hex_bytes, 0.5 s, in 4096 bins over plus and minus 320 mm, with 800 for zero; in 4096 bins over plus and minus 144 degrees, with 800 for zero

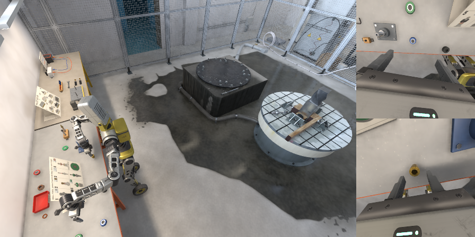R -879 1488 896, 0 100 0, -45 0 89, 56. L -625 1227 299, 0 100 0, -29 0 96, 110. Base. Camera 1570, 1 73 68, 100 -1 0

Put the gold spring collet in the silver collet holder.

7FD7ED83A8008008007DC800800800800800800000800800800
